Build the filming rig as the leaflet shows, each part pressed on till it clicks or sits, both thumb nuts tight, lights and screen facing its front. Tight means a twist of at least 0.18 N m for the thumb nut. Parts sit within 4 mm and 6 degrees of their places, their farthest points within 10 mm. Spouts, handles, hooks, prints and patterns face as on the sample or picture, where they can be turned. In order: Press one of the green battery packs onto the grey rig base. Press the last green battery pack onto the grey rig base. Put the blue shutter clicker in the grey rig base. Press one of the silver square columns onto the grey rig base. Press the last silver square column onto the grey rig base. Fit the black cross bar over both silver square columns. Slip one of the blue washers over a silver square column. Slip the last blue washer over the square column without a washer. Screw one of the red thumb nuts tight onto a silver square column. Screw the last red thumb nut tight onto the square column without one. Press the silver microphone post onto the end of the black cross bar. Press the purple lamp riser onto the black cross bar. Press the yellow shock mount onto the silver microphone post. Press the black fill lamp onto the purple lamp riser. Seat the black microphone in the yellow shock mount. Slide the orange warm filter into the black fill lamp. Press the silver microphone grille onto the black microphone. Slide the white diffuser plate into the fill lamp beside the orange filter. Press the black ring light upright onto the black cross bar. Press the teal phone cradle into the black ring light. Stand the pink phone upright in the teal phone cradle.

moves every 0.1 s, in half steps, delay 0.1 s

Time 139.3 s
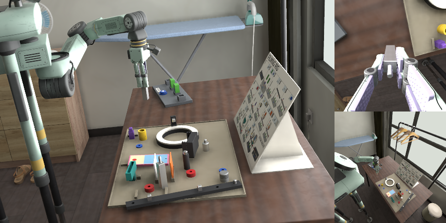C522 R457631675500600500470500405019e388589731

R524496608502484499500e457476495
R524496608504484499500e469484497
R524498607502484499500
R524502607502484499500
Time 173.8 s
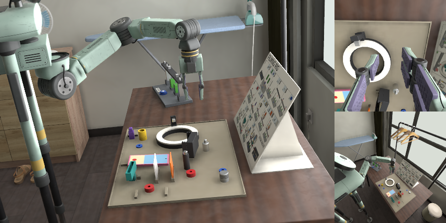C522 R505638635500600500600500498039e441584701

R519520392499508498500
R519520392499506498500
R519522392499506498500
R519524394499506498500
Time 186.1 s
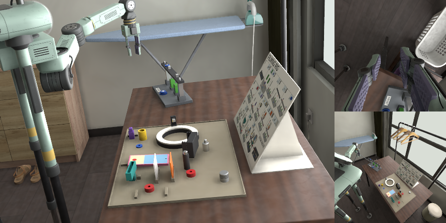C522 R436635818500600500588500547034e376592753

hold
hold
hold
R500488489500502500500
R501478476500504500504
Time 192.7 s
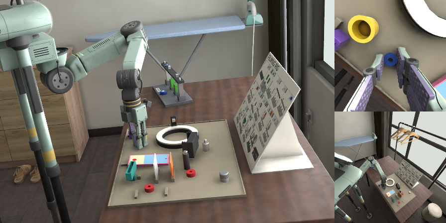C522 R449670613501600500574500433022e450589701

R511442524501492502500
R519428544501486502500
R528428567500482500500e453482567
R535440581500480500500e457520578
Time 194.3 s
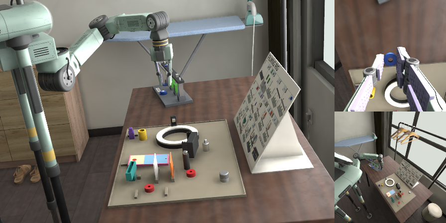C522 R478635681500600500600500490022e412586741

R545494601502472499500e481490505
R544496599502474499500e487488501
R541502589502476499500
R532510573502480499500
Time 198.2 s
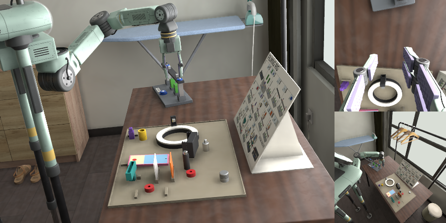C522 R486629681501600500600499504044e415581737

R482498398498516501500
R482500396498516501500
R482502398500516500500
R481504394500516500500e555502449
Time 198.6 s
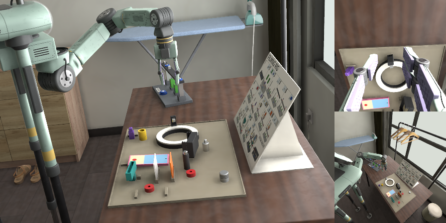C522 R482629658501600500600499491044e425577728

R482506396498516501500e565528447
R482506396498516501500e563528442
R482508398500516500500e554510434
R480508398500516500500
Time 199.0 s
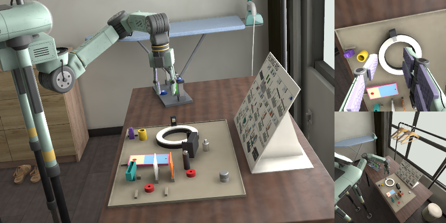C522 R478630634501600500598499479044e439580715

R482510398498516501500
R483510399498516501500
R482512396497516499500
R482514398499516498500
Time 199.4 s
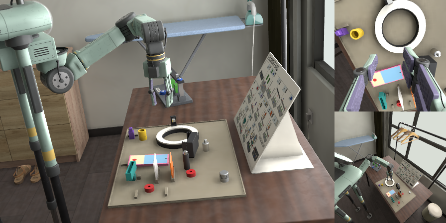C522 R474632612500600500594500467044e448580698

R482514398500516500500
R482516398500516500500
R483518399497516499500e520518411
R482520398497516499500
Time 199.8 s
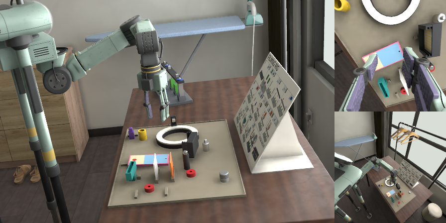C522 R470635589500600501590500456044e454580677

R483522399499514498500
R480524398497516499500
R482530402498516501500
R484534403500514500500
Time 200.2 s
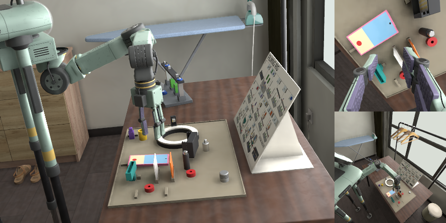C522 R466640566500600500584500445044e456584656

R485540405499514498500
R485548410497514499500
R487560426497512499500
R491566443497508499500
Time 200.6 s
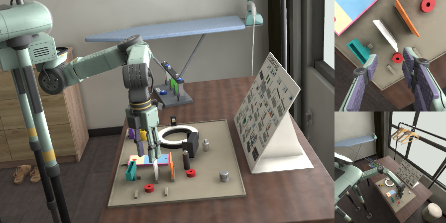C522 R462649545500600501577501436044e453591635

R497556471
R501542491500502500500
R503522501
hold
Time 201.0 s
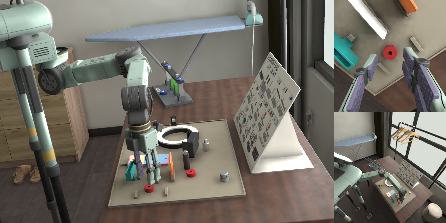C522 R461661537500600501574500433044e452598627

hold
hold
R500514500497500499500
R500528500
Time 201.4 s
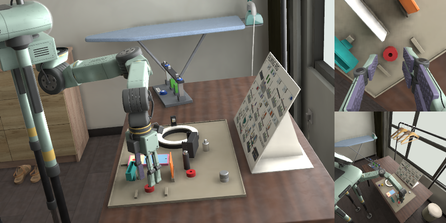C522 R461662537500600500574500433044e452598627

R500534500
R500532500
R500518500
hold
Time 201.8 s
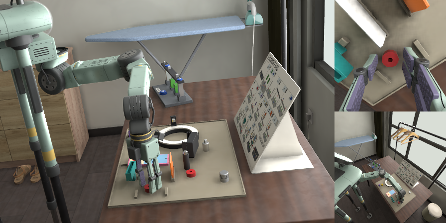C522 R461668537500600499574499433044e453601628

hold
R500500500500500500475
hold
hold
hold
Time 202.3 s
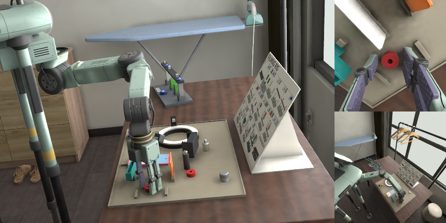C522 R461669537500600499574499433040e453601628

hold
hold
hold
hold
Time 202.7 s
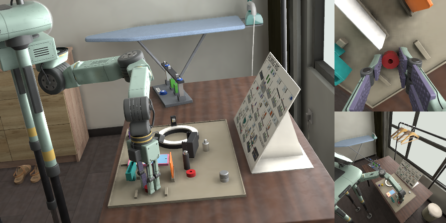C522 R461669537500600499574499433028e453601628

hold
hold
hold
hold
R500482500
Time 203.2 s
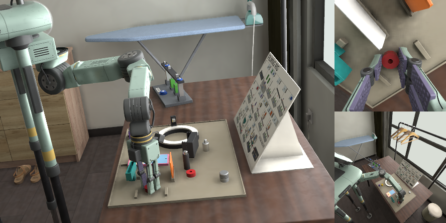C522 R461669537500600499574499433028e453601628

R500462500
R500438500
R498426501
R500430506
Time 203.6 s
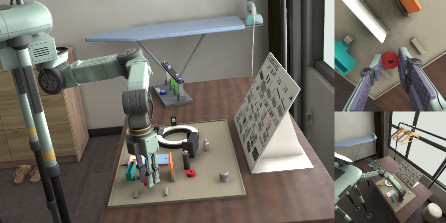C522 R461661537500600499574499433028e452598628

R501448519
R504458550500498500500
R507462579
R509466597501498502500e523480594
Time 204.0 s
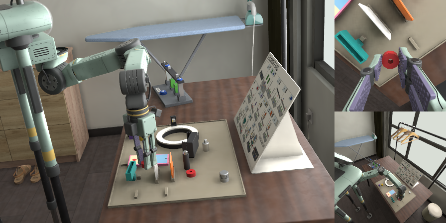C522 R461649543501600499574499433028e453590633

R508472604e520484602
R507478607503498501500e511480603
R508480606503496501500e505484603
R510480610
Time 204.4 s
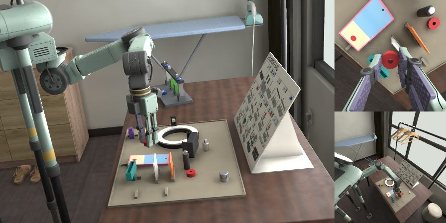C522 R463642565501600499575499434028e457586656

R507482609501498502500
R508484610
R508486610503498501500
R508488610
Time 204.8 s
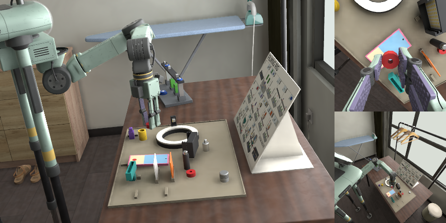C522 R465638589501600499577498436028e455583679

R509488612501498502500e469504599
R510488610501496502500e465510599
R509488608e458508593
R507488609e453510591
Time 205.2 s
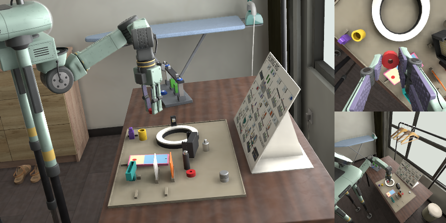C522 R466635613501600499578499437028e448583702

R507490609502498499500e449512586
R511492612
R511492612501498502500
R509492608501498502500
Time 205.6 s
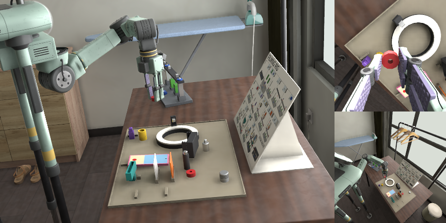C522 R468633637501600499579499438028e436586721

R508490610
R507492609502496499500
R509492608e426492548
R509494608501498502500e423490544
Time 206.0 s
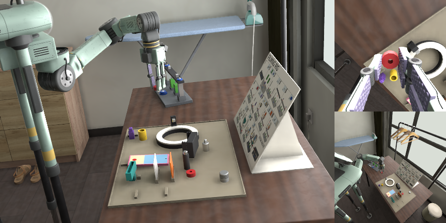C522 R470631661501600499580499440028e422589736

R507494609501498502500e433504538
R510494610e433496532
R510494610502498499500e432484524
R508494610502496499500e440494521
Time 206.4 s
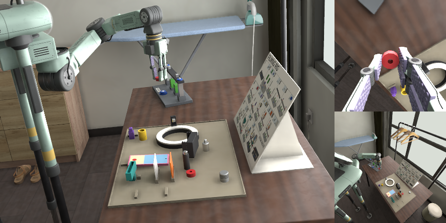C522 R472629685500600499581499441028e406588744

R508496610
R509498608
R508498606502498499500e460494509
R508498606502496499500e460478502
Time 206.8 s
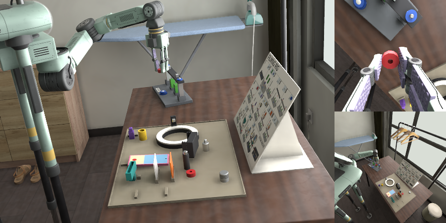C522 R473628710500600499582499442028e395589749

R508500610
R509502608502498499500
R510502610
R508504606502498499500
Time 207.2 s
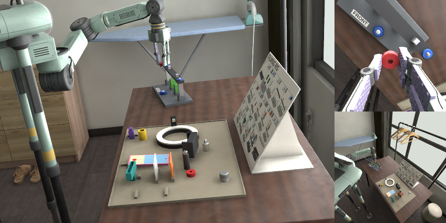C522 R475628734500600499583500444028e388587750

R509506608
R509508608502498499500
R510514605
R510520595502498499500
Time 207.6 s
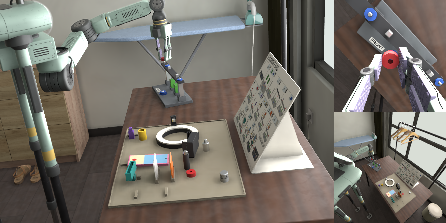C522 R477629758500600499584499445028e389590750

R508526583
R506530549502498499500
R503530520
R503516503
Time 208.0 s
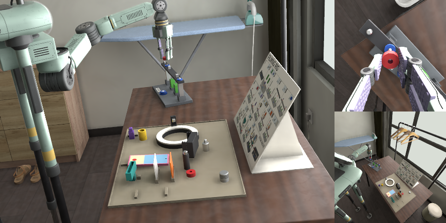C522 R478635775500600499585499447028e393593750

R502504499
hold
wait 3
R501500497
hold
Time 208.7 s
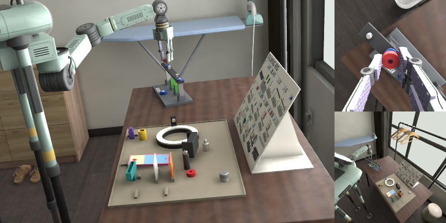C522 R478637776500600500585500447028e393594750

hold
hold
R500508500
R500516500
R498520501
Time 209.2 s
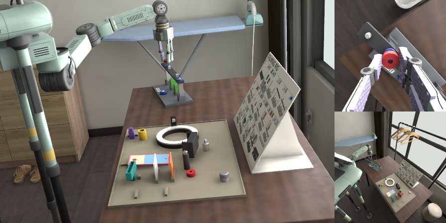C522 R478638776500600500585500447028e393594751

R498516501
R500508500
R500506500501500502500
hold
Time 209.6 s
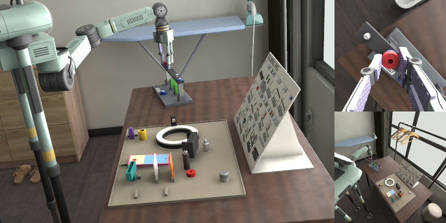C522 R478640776500600500585499447028e392596751

hold
R500506500501544502500
R500506500501586502500
R500506500501602502500
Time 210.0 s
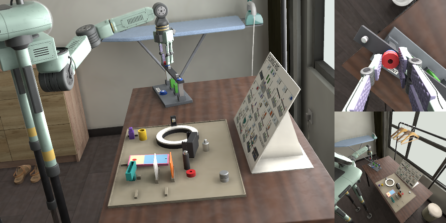C522 R478640776500600500571500429028e393596751

R500506500500602500500
R500506500500604500500
R500506500502604499500
R500506500502602499500
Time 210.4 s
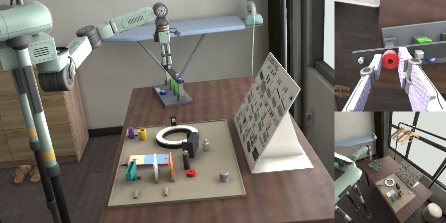C522 R478640776500600500501500400028e393597751

R500506500500602500500
R500506500501602502500
R500506500500602500500
R500506500500604500500
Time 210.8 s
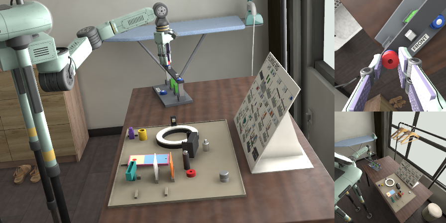C522 R478640776500600500431500428028e393598751

R500506500500602500500
R500506500500604500500
R500504500500602500500
R500504500500602500500e497490499
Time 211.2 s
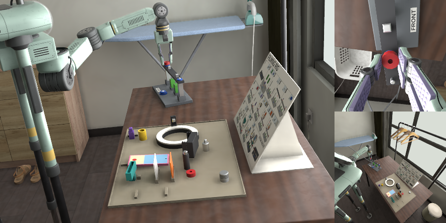C522 R478640776500600500400500496028e394599751

R500504500500604500500
R500504500500606500500
R500504500500602500500
R500504500500580500500
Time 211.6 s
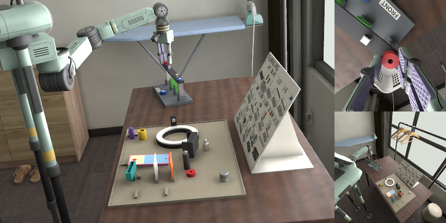C522 R478640776499600500427499568028e393598751

R500504500500556500510
R500504500500532500508
hold
hold
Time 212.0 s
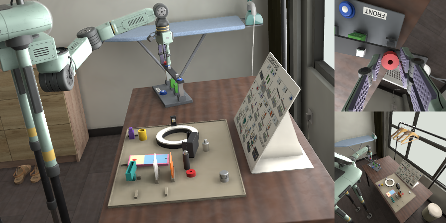C522 R478641776500600500455500589036e393598751

hold
hold
R500500500500454500500
R500500500500408500500
R500500500500394500500
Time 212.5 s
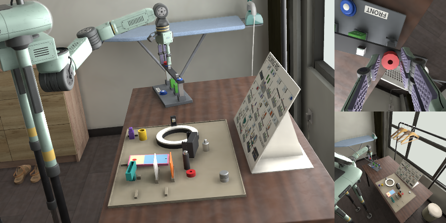C522 R478641775500600500443499582036e393598751

R500500500500390500500
R500500500499392498500
R500500500499390498500
R500500500500390500500
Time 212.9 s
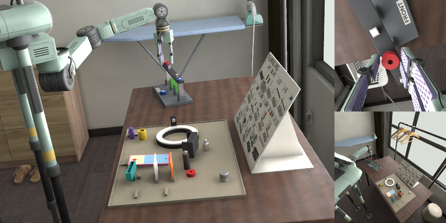C522 R478641775500600500401500514036e393597751

R500500500500392500500
R500500500500390500500
R501500502500390500500
R500500500500392500500
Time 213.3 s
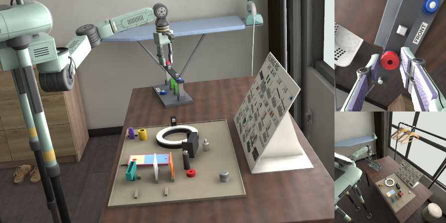C522 R478641775500600500423500436036e392595751

R500500500500392500500
R500500500500390500500
R500500500500388500500
R500500500500392500500
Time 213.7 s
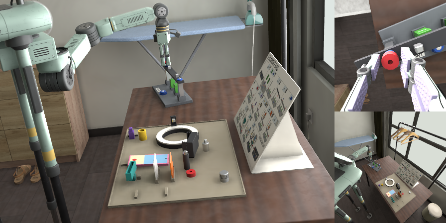C522 R478641776500600500495500400036e392593750

R500500500500390500500
R500500500500392500500
R500500500500390500500
R500500500500392500500
